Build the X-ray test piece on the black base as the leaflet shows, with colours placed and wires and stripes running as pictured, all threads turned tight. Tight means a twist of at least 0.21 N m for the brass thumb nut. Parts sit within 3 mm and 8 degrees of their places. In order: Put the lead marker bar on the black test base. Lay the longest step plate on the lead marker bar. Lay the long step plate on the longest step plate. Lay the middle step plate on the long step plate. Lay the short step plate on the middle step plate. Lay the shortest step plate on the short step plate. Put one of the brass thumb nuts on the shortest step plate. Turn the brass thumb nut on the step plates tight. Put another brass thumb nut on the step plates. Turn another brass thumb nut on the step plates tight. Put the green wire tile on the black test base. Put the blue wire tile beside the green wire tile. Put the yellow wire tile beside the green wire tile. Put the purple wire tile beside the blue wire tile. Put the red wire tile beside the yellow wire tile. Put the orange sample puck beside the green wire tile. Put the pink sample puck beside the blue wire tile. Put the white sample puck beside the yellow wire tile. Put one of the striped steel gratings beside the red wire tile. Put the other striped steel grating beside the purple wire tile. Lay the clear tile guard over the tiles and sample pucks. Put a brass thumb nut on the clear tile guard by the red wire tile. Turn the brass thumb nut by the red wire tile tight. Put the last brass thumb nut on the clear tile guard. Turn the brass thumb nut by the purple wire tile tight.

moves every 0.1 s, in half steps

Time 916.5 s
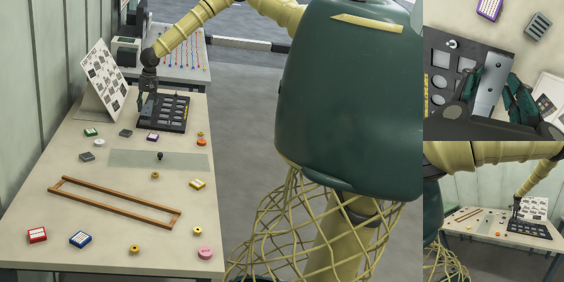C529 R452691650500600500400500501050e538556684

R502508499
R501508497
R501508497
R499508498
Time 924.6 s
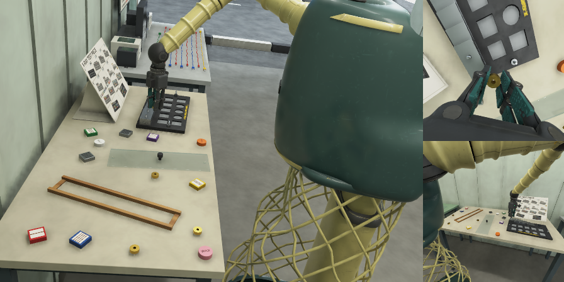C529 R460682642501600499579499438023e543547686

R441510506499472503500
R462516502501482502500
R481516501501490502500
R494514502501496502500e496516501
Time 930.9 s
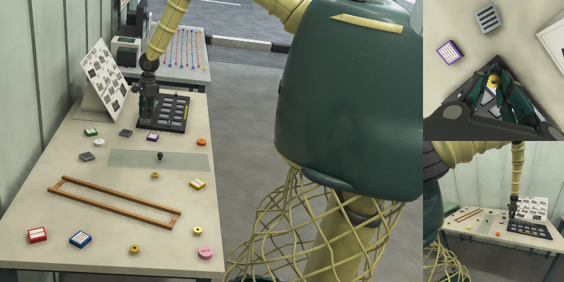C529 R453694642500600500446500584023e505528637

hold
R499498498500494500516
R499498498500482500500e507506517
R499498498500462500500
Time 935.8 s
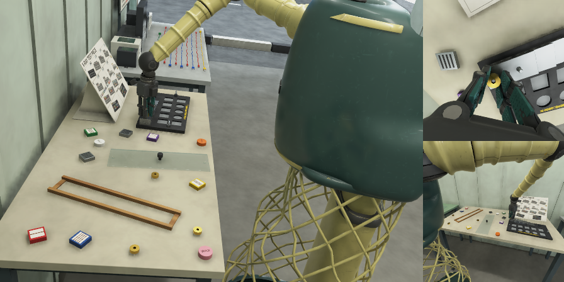C529 R452693642500600499562500579023e533555681

R499498498500570500500
R499498498502570499500
R499498498502568499500
R499498498502568499500
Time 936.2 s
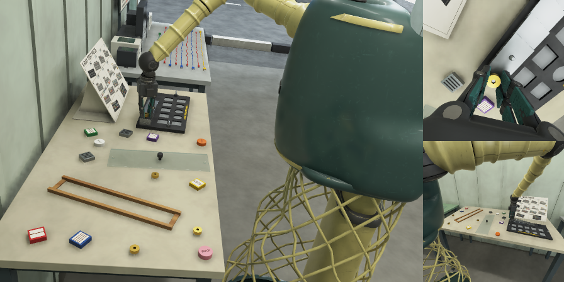C529 R452693642500600499593500537023e531552678

R499498498500568500500
R499498498500568500500
R499496498502570499500
R499496498502570499500
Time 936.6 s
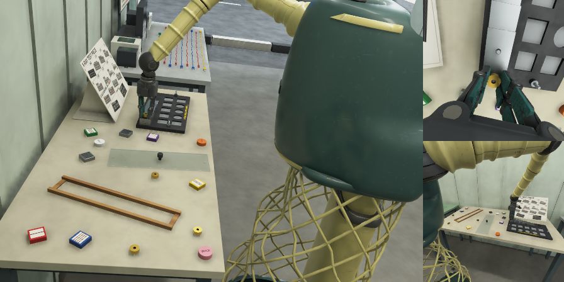C529 R452693642500600500598500480023e528547674

R499496498500568500500
R499496498500568500500
R499496498500568500500
R499496498500568500500
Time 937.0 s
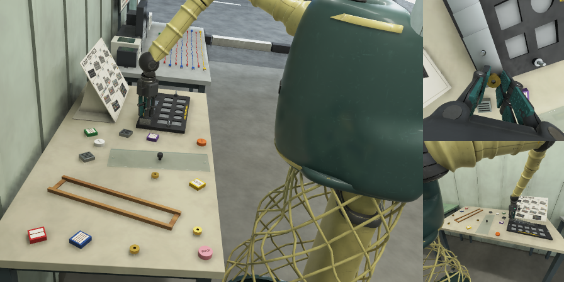C529 R452694642500600499575500434023e524543669

R499496498502570499500
R499496498502570499500
R499496498500568500500
R499496498500568500500
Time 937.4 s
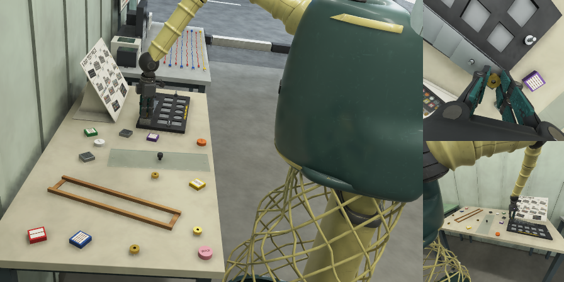C529 R452694642500600500532500405023e520538663

R499496498500568500500
R499496498500568500500
R499496498500570500500
R499496498500570500500
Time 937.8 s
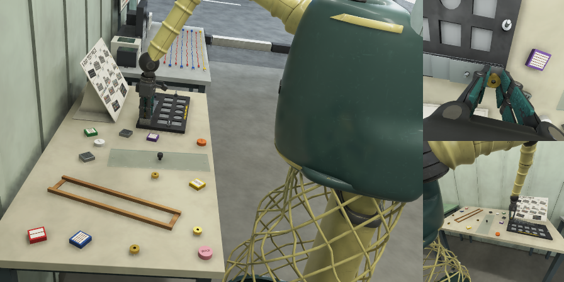C529 R452694642500600500481500402023e515534655

R499496498500568500500
R499496498500568500500
R499496498500568500500
R497496499500568500500
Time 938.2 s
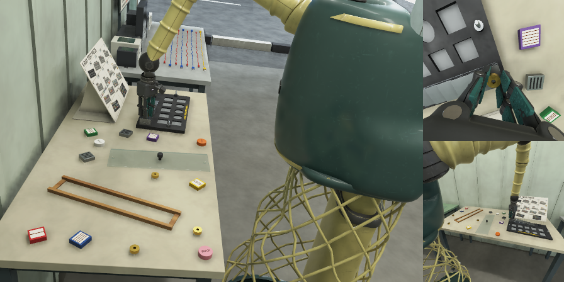C529 R453694642500600500435500424023e510530647

R497494499500568500500
R499494498500570500500
R499494498500570500500
R499494498500568500500
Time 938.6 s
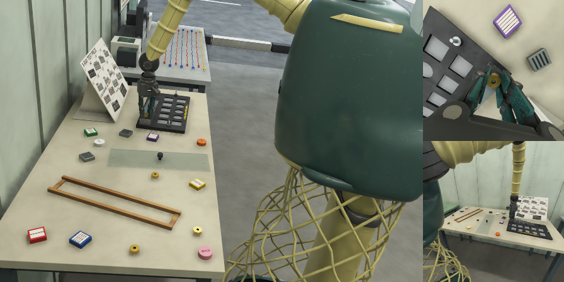C529 R453694642500600499406500467023e506528639

R497494499500568500500
R497494499500568500500
R497494499502568499500
R499494498502568499500
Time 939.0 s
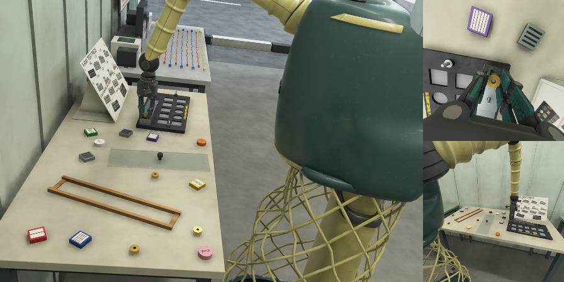C529 R453694642500600500402500517023e502527631

R499494498500568500500
R499494498500568500500
R499494498500570500500
R499494498500570500500
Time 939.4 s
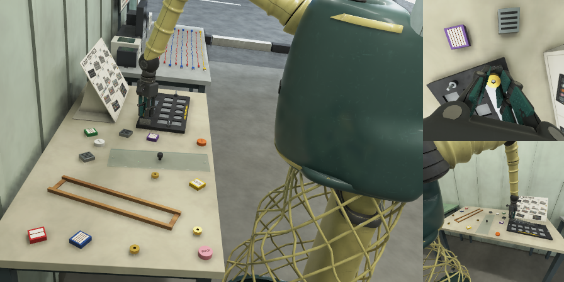C529 R453694642500600499419500559023e499527624

R499494498502568499500
R499494498502568499500
R499494498500568500500
R499494498500564500500
